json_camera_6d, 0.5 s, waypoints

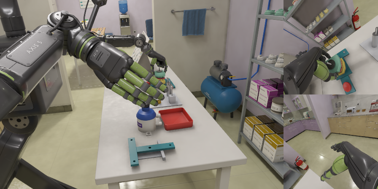R 18 -29 475, 74 45 50, 36 36 -86, 96, tips 15 -12 123, 21 106 124, 4 106 125, -13 107 122, -28 104 102. L 108 -137 1292, 7 91 41, -99 12 -10, 36, tips 17 -11 125, 16 -78 125, 6 -45 63, -10 -43 56, -22 -42 51. Base. Camera 497, -6 -91 -41
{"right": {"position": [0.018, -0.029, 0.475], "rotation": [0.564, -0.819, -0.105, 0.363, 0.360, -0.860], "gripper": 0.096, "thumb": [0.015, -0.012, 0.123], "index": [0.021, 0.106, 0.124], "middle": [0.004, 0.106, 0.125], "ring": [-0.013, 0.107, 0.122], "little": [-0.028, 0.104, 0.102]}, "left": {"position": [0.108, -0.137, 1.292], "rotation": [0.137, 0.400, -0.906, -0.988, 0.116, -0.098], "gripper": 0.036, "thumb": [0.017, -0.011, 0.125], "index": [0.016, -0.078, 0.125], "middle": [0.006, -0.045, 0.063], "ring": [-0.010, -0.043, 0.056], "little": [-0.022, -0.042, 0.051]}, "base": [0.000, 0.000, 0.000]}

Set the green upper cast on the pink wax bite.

{"right": {"position": [0.018, -0.029, 0.474], "rotation": [0.563, -0.820, -0.107, 0.363, 0.361, -0.859], "gripper": 0.096, "thumb": [0.015, -0.012, 0.123], "index": [0.021, 0.106, 0.124], "middle": [0.004, 0.106, 0.125], "ring": [-0.013, 0.107, 0.122], "little": [-0.028, 0.104, 0.102]}, "left": {"position": [0.109, -0.134, 1.293], "rotation": [0.131, 0.400, -0.907, -0.989, 0.113, -0.092], "gripper": 0.020, "thumb": [0.018, -0.038, 0.120], "index": [0.018, -0.051, 0.119], "middle": [0.007, -0.045, 0.063], "ring": [-0.010, -0.043, 0.056], "little": [-0.022, -0.042, 0.051]}, "base": [0.000, 0.000, 0.000]}
